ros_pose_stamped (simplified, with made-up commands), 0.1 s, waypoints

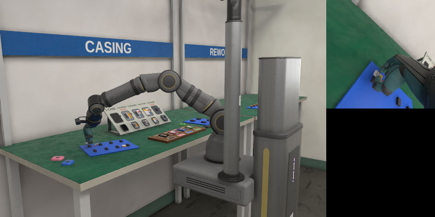R 572 281 21, 0 0 -100, 93 -35 0, 5, tips 15 26 90, 15 50 91, 6 36 58. Base. Camera -472 998 364, 64 -76 -15, -77 -64 -2
pose: {position: {x: 0.5721, y: 0.2806, z: 0.0206}, orientation: {x: 0.823, y: 0.568, z: 0.001, w: 0.000}}
gripper: {position: 0.0051}
thumb: {thumb_x: 0.0147, thumb_y: 0.0256, thumb_z: 0.0901}
index: {index_x: 0.0151, index_y: 0.0502, index_z: 0.0914}
middle: {middle_x: 0.0057, middle_y: 0.0364, middle_z: 0.0579}
base: {forward: 0.0000, left: 0.0000, turn_left: 0.000}

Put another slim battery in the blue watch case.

pose: {position: {x: 0.5576, y: 0.2430, z: 0.0533}, orientation: {x: 0.774, y: 0.633, z: 0.000, w: 0.001}}
gripper: {position: 0.0026}
thumb: {thumb_x: 0.0151, thumb_y: 0.0275, thumb_z: 0.0894}
index: {index_x: 0.0154, index_y: 0.0486, index_z: 0.0910}
middle: {middle_x: 0.0057, middle_y: 0.0364, middle_z: 0.0586}
base: {forward: 0.0002, left: 0.0000, turn_left: 0.000}
